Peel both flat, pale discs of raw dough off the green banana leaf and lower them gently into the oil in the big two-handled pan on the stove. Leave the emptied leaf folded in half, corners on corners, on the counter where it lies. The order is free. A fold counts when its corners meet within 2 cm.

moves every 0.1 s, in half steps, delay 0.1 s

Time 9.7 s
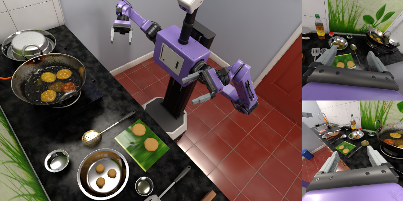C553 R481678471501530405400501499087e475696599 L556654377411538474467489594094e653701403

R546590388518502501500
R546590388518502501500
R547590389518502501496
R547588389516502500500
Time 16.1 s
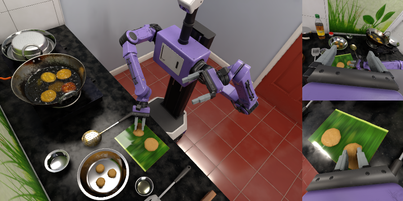C553 R513754384497571429400500505029e489690498 L556654377411538474467489594094e653701403

hold
R500502500500500500497
hold
R500502500500500500497
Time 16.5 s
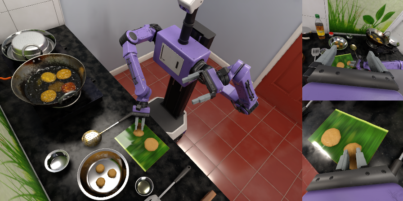C553 R513754384497570429400500505024e489690498 L556654377411538474467489594094e653701403

hold
R500502500500500500497
hold
R500502500500500500497
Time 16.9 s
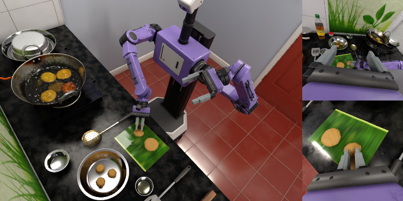C553 R513754384497570429400500505019e489690498 L556654377411538474467489594094e653701403

hold
R500502500500500500497
hold
R500502500502500501497
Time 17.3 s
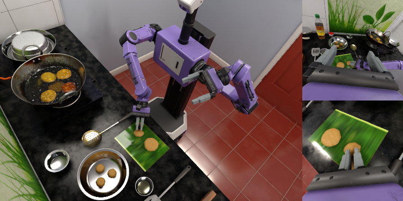C553 R513754384497570429400500505014e490690498 L556654377411538474467489594094e653701403

hold
R501502498500500500497
hold
R500502500501500498497
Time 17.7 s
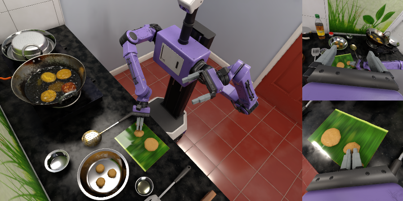C553 R513754384496571429400499505007e490690498 L556654377411538474467489594094e653701403

hold
R500502500
R500502500500500500500
R500500500
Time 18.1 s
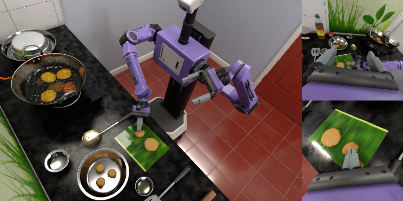C553 R513754384497571429400500505001e490690498 L556654377411538474467489594094e653701403

R500488500
R500474500
R496458502
R490446508
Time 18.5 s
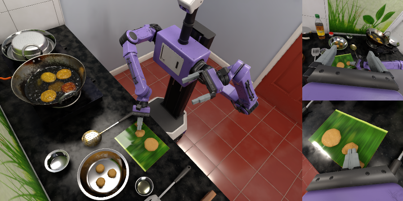C553 R513753383496571429400500505001e490689498 L556654377411538474467489594094e653701403

R481434521e485460529
R470426531
R469430533
R471440529
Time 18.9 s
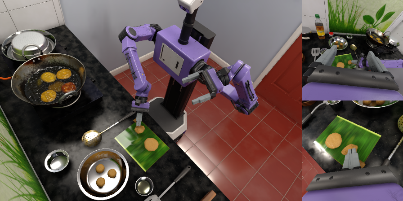C553 R511743386496571429400500505001e488684502 L556654377411538474467489594094e653701403

R482462519
hold
hold
hold
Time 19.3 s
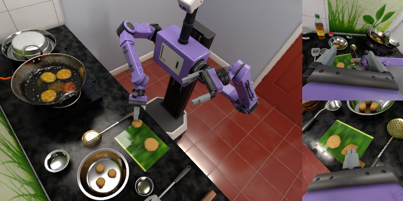C553 R507736390496570429400500505001e485680507 L556654377411538474467489594094e653701403

hold
hold
R488488509500504500500
R470474519500508500500
R446452536497514501500
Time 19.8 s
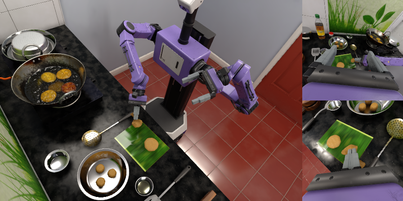C553 R507735390496571429400500505001e485680507 L556654377411538474467489594094e653701403

R426432549497518501500
R410420561496524502500
R400412566496526502500
R396408569496528502500
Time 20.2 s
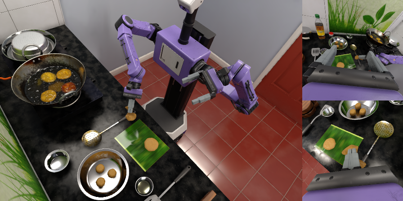C553 R497726396490570429401500514001e481674515 L556654377411538474467489594094e653701403

R394406569496528500500
R395406570496528500500
R394406572497528501500
R395408570496528502500e499468572
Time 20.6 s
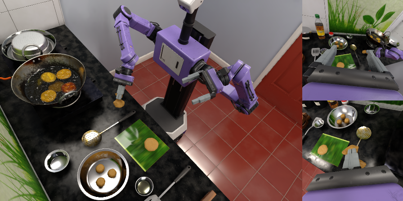C553 R481712407479568429404500529001e478668528 L556654377411538474467489594094e653701403

R393408571496528502500
R387412568496528502500
R381418564497530501500
R372430559497530501500
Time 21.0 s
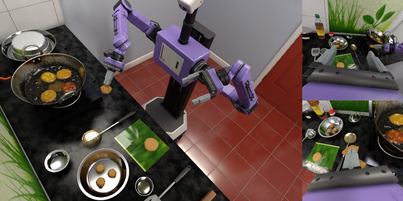C553 R464697418468566432410500543001e477664540 L556654377411538474467489594094e653701403

R364442552500530500500
R358458544503526499500
R354472534505524496500
R349490527506524494500
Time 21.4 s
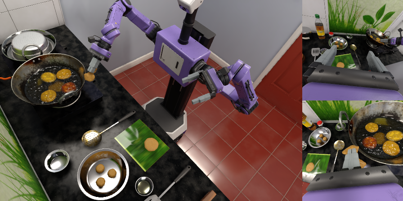C553 R446688426458565437416500555001e476663544 L556654377411538474467489594094e653701403

R349502520506524494500
R354514511507524497500
R364526505507522497500
R388538496505516499500
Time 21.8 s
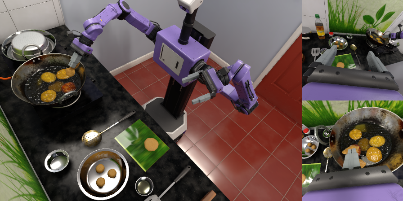C553 R419686431452569446425501566001e475667537 L556654377411538474467489594094e653701403

R411548489503510499500
R434560482
R450568478
R461572472
